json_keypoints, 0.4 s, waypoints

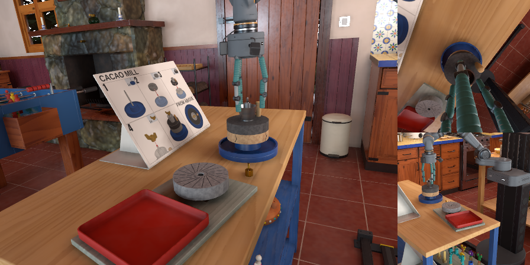R 547 -261 148, -1 0 -100, -28 -96 0, 72. Camera 320 511 334, 43 -85 -32, -90 -43 -7
{"arm": {"points": [547.5, -260.4, 268.2, 559.4, -216.6, 148.0, 533.8, -304.7, 148.4]}}

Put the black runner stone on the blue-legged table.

{"arm": {"points": [546.7, -260.6, 258.2, 559.4, -216.6, 138.2, 533.8, -304.7, 138.2]}}
